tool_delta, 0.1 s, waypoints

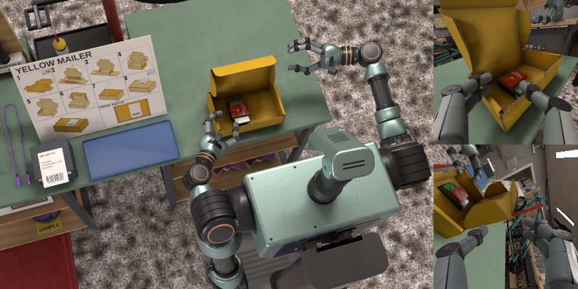R 294 1548 843, -99 14 1, -13 -93 35, 59, tips 0 -39 146, 12 37 146, -12 37 146. L 91 1663 675, 40 26 88, 87 19 -45, 46, tips 0 32 145, 12 -31 146, -12 -31 147. Base. Camera 2583, 3 94 34, 100 -4 0

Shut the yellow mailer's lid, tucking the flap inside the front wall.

R495506508505503540501t500500500i500500500m500500500 L489504501499498501505t500504501i500500500m500501500 B500500500
